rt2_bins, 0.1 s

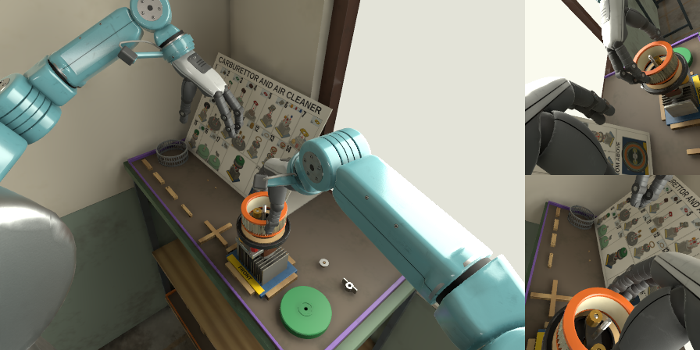R 532 -59 187, -16 18 -97, 76 65 0, 75, tips 15 2 125, 24 92 126, 7 92 125. L 604 124 265, 0 0 -100, -19 98 0, 96, tips 15 10 124, 24 -104 125, 7 -103 125. Base. Camera 160 -263 620, 67 38 -64, 52 -85 4

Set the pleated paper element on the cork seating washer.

0 128 128 128 128 128 128 94 128 128 128 128 128 128 128 128 128 128 128 128 128 128 128 0 128 128 128 128 128 128 128 128 128 128 128 128
